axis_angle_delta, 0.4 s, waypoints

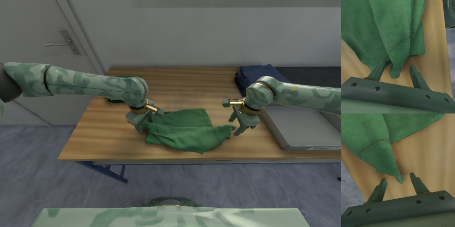R 438 -290 26, 0 1 -100, 100 -1 0, 63. L 441 114 29, 0 -1 -100, -82 57 0, 63. Base. Head 0 52. Camera 161 0 476, 61 0 -79, 0 -100 0

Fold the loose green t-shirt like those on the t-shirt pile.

right position: 2.5 2.1 6.7; rotation: 0.00 0.00 -1.00 24.2; gripper: 7.0
left position: 1.3 0.7 6.5; rotation: -0.02 -0.04 -1.00 13.1; gripper: 7.0
base: 0.0 0.0 0.0
head: 0.0 -0.1
